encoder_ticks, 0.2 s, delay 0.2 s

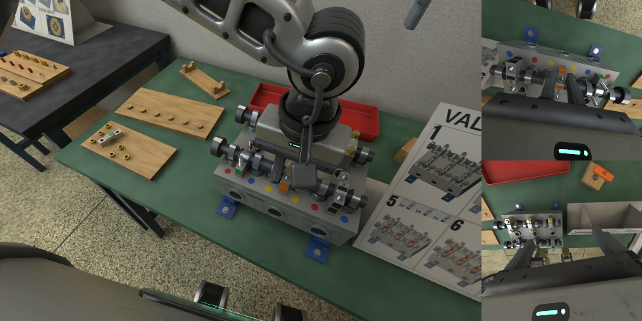R joints 128 33 -108 82 -60 99 -134, 468 -178 359, 0 0 -100, 0 -100 0, 110. L joints 115 11 -111 113 -73 66 83, 321 -9 161, 0 0 -100, 19 98 0, 21. Torso joints 386. Base. Head 14 53. Camera 111 18 471, 58 15 -80, 25 -97 0
3503,2426,819,2979,1368,3169,522,110,3355,2170,783,3336,1223,2804,2995,21,386,0,0,2048,2213,2655

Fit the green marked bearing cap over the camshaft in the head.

3504,2426,819,2980,1368,3169,522,110,3385,2189,816,3333,1266,2841,2984,21,386,0,0,2048,2212,2655
